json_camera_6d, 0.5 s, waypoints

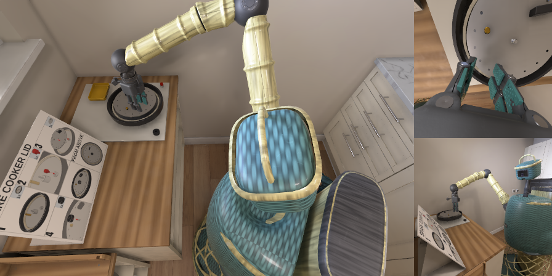R -314 -159 987, -1 56 83, 39 -76 52, 38. Base. Camera 1672, 1 -55 -84
{"arm": {"position": [-0.314, -0.159, 0.987], "rotation": [-0.919, -0.330, 0.215, 0.394, -0.761, 0.516], "gripper": 0.038}, "base": [0.000, 0.000, 0.000]}

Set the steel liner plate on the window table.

{"arm": {"position": [-0.400, -0.249, 1.045], "rotation": [-0.210, -0.818, 0.536, 0.978, -0.169, 0.125], "gripper": 0.038}, "base": [0.000, 0.000, 0.000]}
